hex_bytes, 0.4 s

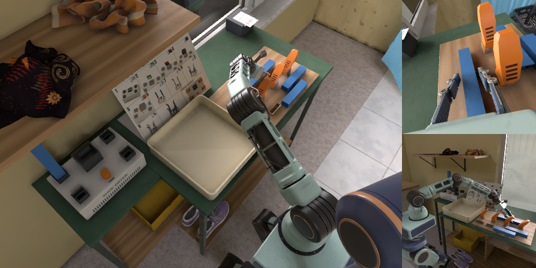R 288 1056 1036, 47 70 55, 76 0 -65, 54. Base. Camera 1095, 0 84 54, 100 0 0

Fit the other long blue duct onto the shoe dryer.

7F280A8237F97F57FA9BC800800800
